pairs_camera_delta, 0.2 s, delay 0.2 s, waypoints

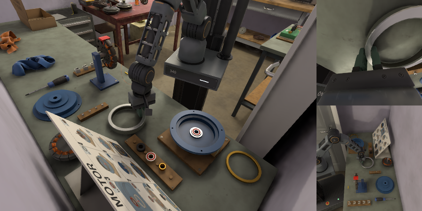R -68 25 736, -5 73 68, -88 28 -37, 15. Base. Camera 547, 5 -73 -68

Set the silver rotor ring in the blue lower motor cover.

position x=+24 y=-50 z=-47 rotation rx=+0.1 ry=+0.1 rz=+0.0 grip=-15 | base forward=+0 left=+0 turn_left=+0.0
